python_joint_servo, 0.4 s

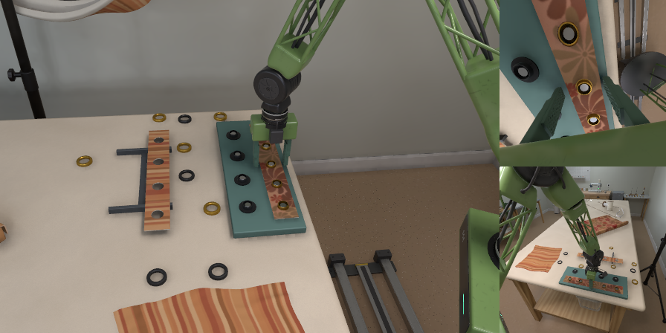R joints 9 33 125 0 22 52, 684 -103 34, 0 0 -100, -88 -47 0, 68. Torso joints 666. Base. Camera 436 830 784, 24 -74 -62, -94 -34 4
arm.servo_j([0.164, 0.584, 2.179, 0.001, 0.376, 0.915])
arm.gripper.move(0.068)
torso.move(0.666)
base.move(0.000, 0.000, 0.000)

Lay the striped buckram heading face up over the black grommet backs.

arm.servo_j([0.104, 0.596, 2.047, 0.000, 0.497, 0.975])
